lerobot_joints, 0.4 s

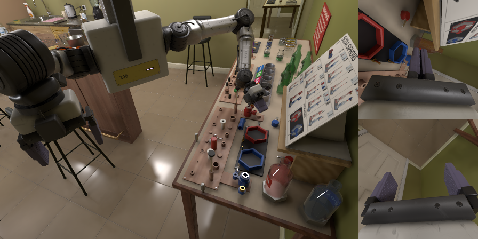R joints 120 39 -105 84 -68 97 -137, 567 -253 485, 0 0 -100, 0 100 0, 94. L joints 62 94 -102 126 -21 -32 8, 416 457 175, 87 -3 -49, 48 -15 86, 2. Torso joints 455. Base. Camera 910 -150 751, -71 28 -65, 44 89 -10
{"right_j1.pos": 120.3, "right_j2.pos": 39.4, "right_j3.pos": -105.1, "right_j4.pos": 83.5, "right_j5.pos": -67.6, "right_j6.pos": 97.3, "right_j7.pos": -137.5, "right_grip.pos": 100, "left_j1.pos": 61.8, "left_j2.pos": 93.7, "left_j3.pos": -102.1, "left_j4.pos": 126.0, "left_j5.pos": -20.6, "left_j6.pos": -32.3, "left_j7.pos": 7.8, "left_grip.pos": 2, "t1.pos": 455.3, "forward.pos": 0.0, "left.pos": 0.0, "turn_left.pos": 0.0}

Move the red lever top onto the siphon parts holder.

{"right_j1.pos": 120.3, "right_j2.pos": 39.4, "right_j3.pos": -105.1, "right_j4.pos": 83.5, "right_j5.pos": -67.6, "right_j6.pos": 97.3, "right_j7.pos": -137.5, "right_grip.pos": 100, "left_j1.pos": 59.5, "left_j2.pos": 79.1, "left_j3.pos": -103.9, "left_j4.pos": 115.4, "left_j5.pos": -27.5, "left_j6.pos": -46.0, "left_j7.pos": 27.7, "left_grip.pos": 6, "t1.pos": 455.3, "forward.pos": -0.1, "left.pos": -0.1, "turn_left.pos": 0.0}
